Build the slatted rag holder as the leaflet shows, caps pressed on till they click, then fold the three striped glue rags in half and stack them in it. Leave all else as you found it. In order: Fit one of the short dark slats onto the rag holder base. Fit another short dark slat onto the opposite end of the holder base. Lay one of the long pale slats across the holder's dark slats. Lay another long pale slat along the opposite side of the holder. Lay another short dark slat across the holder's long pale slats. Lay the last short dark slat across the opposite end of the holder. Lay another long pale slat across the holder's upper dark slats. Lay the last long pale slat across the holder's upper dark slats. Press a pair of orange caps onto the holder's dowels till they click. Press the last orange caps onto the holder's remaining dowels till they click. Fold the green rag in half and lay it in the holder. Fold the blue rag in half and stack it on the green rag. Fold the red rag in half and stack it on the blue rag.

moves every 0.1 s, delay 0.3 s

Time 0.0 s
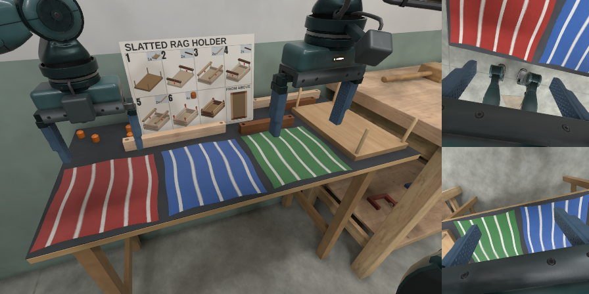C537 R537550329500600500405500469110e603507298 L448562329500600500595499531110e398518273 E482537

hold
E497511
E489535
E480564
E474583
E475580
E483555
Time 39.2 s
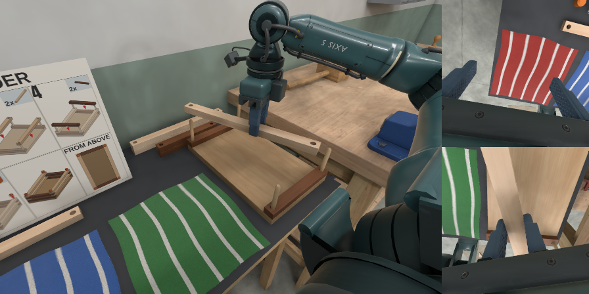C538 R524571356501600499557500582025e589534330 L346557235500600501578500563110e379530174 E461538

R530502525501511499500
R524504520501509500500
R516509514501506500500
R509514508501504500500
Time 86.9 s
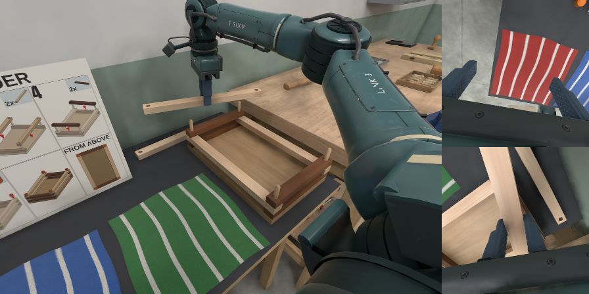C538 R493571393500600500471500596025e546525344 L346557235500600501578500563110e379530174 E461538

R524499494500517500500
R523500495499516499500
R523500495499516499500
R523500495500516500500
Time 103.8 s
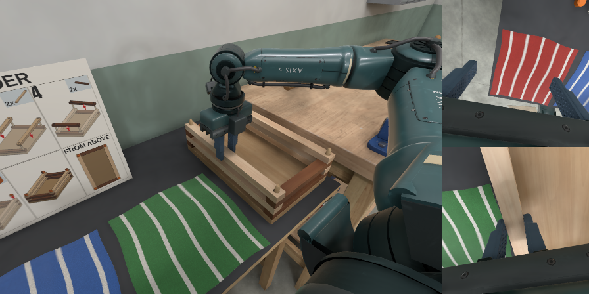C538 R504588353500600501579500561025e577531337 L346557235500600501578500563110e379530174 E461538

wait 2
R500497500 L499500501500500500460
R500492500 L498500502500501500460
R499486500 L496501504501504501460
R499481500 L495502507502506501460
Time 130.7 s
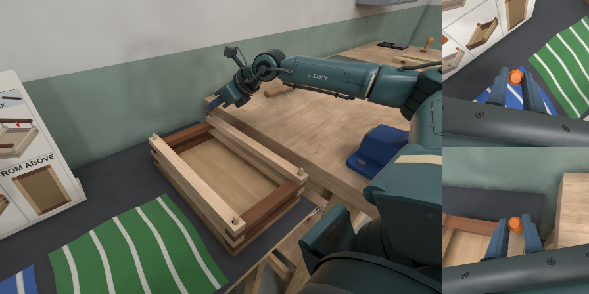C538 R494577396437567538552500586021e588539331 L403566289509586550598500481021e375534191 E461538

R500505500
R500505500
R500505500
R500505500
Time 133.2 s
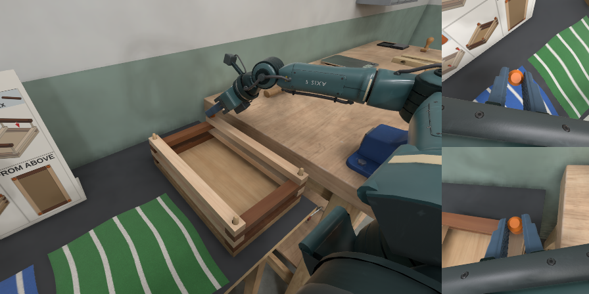C538 R494581396437568538552500586021e588540331 L403566289510586550598500481021e375534191 E461538

hold
hold
hold
hold
hold
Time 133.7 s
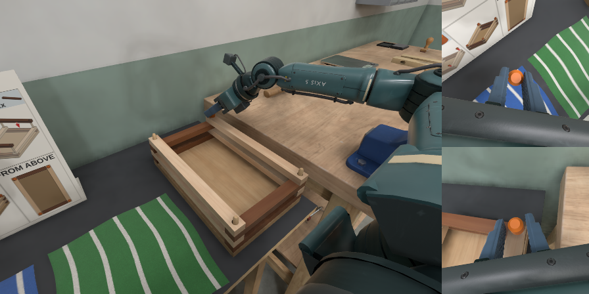C538 R493581396437567539552499586035e588540331 L403566289509586550598500481021e375534191 E461538

hold
R501497500 L502500502
R502493499 L504500505
R504486498 L507500510
R505481497 L510500515
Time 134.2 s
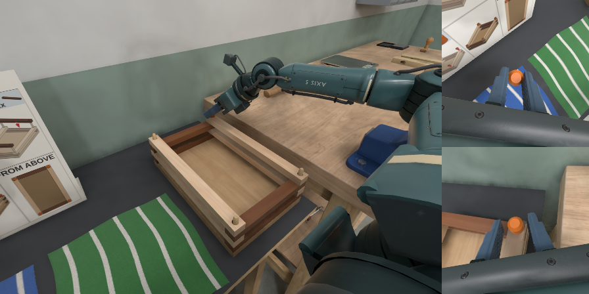C538 R494581396437567539552499586038e588540331 L403566289509586550598500481021e375534191 E461538

R506483497 L514500520
R505487497 L517500525
R504492498 L521500531
R505496498 L523501535e507493540
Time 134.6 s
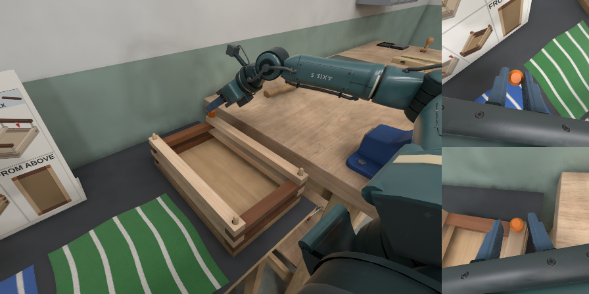C538 R495575395437567539552499586038e590539330 L407566294510586550598500481021e375533196 E461538

R505497497 L526501539e511492545
R505497497 L527500540e513494543
R504497497 L528501540
R505497497 L528501540
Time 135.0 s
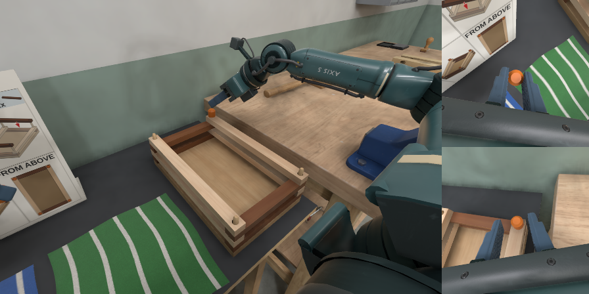C538 R498571394437567539552499585038e591539328 L417567309510586550598500481021e377531212 E461538

R505496497 L528500541
R505497497 L528500540
R505497497 L528501540e529496538
R505497497 L527501541
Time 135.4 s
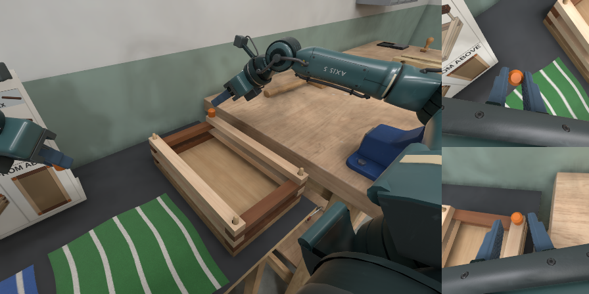C538 R500570392437567539552499585038e593540326 L429567327510586550598500481021e385529233 E461538

R505497497 L528500542
R505497497 L528500540
R504496497 L527500539
R504497498 L524501536
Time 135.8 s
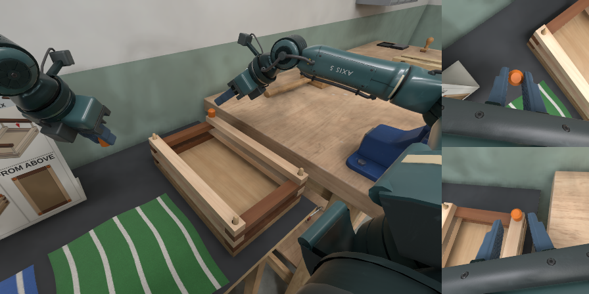C538 R502569391437567539552499586038e595540325 L442567345510586550598500481021e398528250 E461538

R504497498 L520503531
R504498498 L515506524
R503498497 L509512514
R503498498 L504516507e508504504
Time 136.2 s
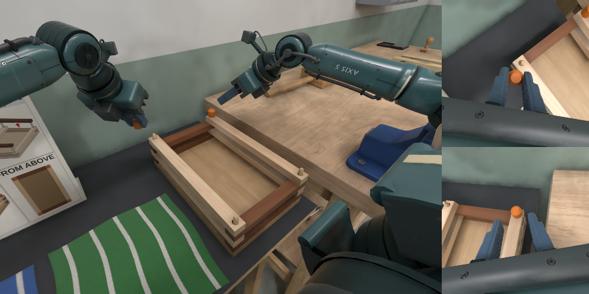C538 R504567390437567539552499586038e596541323 L454568361510586550598499481021e416530264 E461538

R503498499 L501514503e501503500
L499508501e499504500
L499505499
R500500500
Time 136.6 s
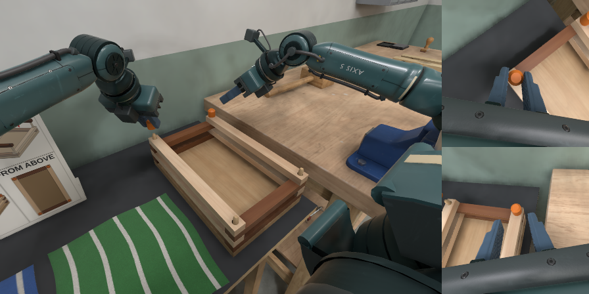C538 R505566389437567539552499586038e598541322 L457573367510586550598500481021e426532269 E461538

L500500500
hold
hold
L500501500499499500500
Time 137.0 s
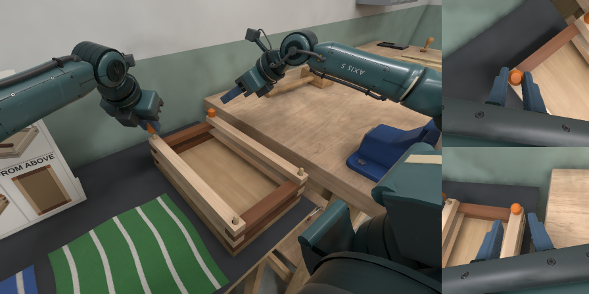C538 R506566389437567539552499586038e598541322 L457575367510586550598500481021e425534269 E461538

L501503500
L501505500
L501506500
L500506500
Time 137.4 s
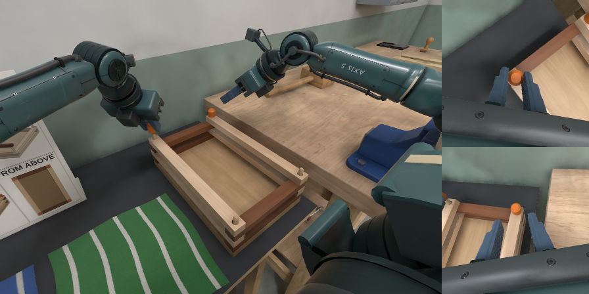C538 R506566389437567539552499586038e598541322 L457576367509586550598500482021e426534269 E461538

L500505500
L500505500
L500505500
L500506500
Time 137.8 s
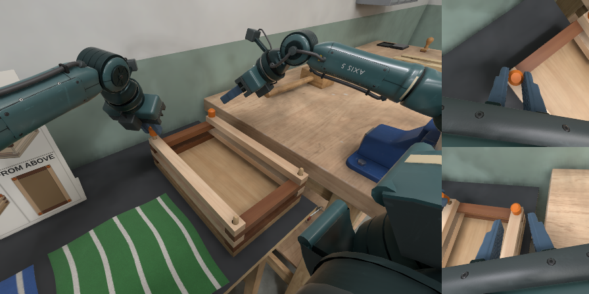C538 R506566389437567539552499586038e598541322 L458578367509586550598500482021e426535270 E461538

R500500500 L500506500
L500505500
L500505500
L500507500
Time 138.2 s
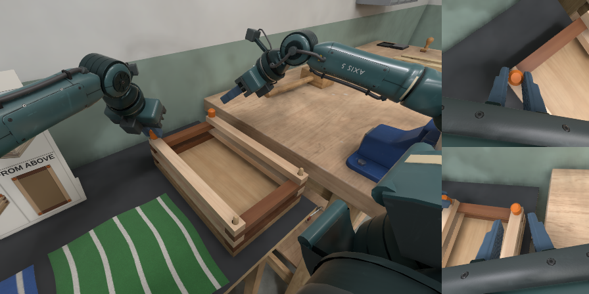C538 R506566389437567539552499586038e598541322 L458580367509586550598500482021e426536270 E461538

L500508500
L500508500
hold
hold
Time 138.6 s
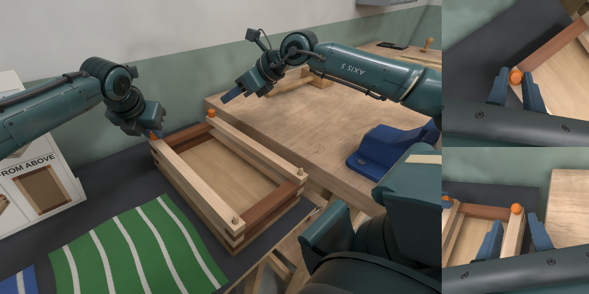C538 R506566389437567539552499586038e598541322 L457581367509586550598500482021e425537270 E461538

L500505500
L500502500
L500499500
L500496500
L500495500
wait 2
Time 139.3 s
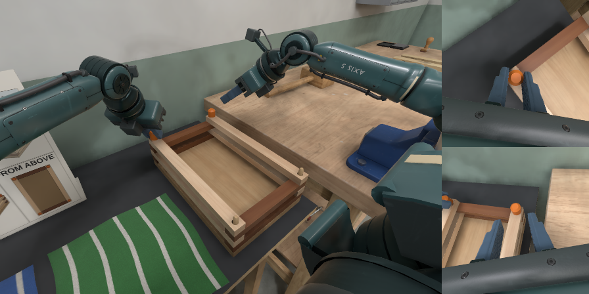C538 R506566389437567539552499586038e598541322 L457581367509586550598499482021e425537269 E461538

hold
L500496500
L500497500
L500499500
L500500500500500500517
hold
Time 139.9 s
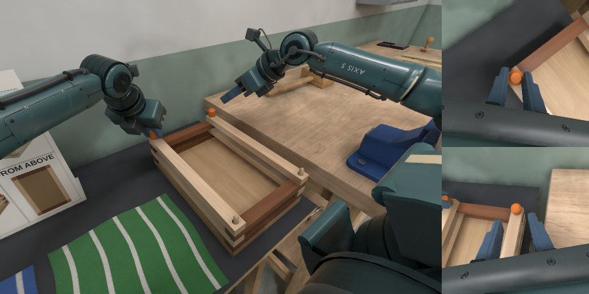C538 R506566389437567539552499586038e598541322 L458581367509587549598500482021e426537269 E461538

hold
hold
hold
L500501499
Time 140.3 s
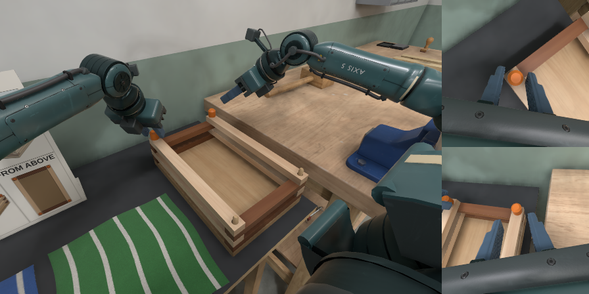C538 R506566389437567539552499586038e598541322 L458580367509586549598500482037e426537270 E461538

hold
hold
L499497499
R499499499 L499493498
R497499497 L499486496
